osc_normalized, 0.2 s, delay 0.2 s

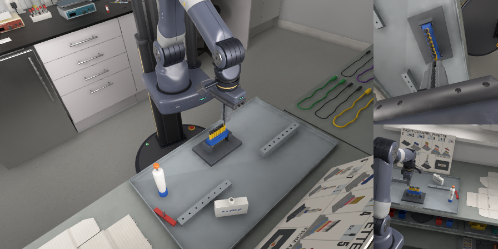R 463 36 127, 0 0 -100, -97 -25 0, 6. Base. Camera 990 -292 669, -69 25 -68, 41 91 -8

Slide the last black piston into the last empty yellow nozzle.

[0.000, 0.000, -0.049, 0.000, 0.000, 0.000, 1.00, 0.000, 0.000, 0.000]
